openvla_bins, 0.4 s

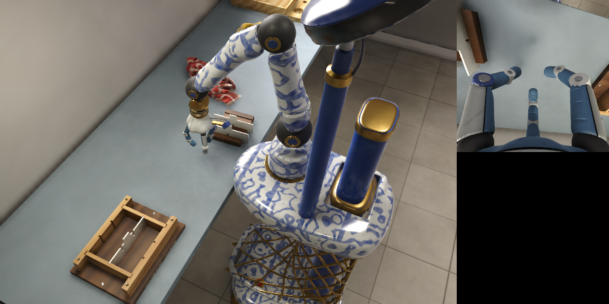R -91 -27 1485, 1 67 75, -70 54 -47, 44, tips 0 -30 146, 26 15 147, -26 15 147. Base. Camera 1232, -1 -65 -76

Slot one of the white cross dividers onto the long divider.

172 80 173 128 91 86 79 128 128 128 128 128 128 128 128 128 128 128 128
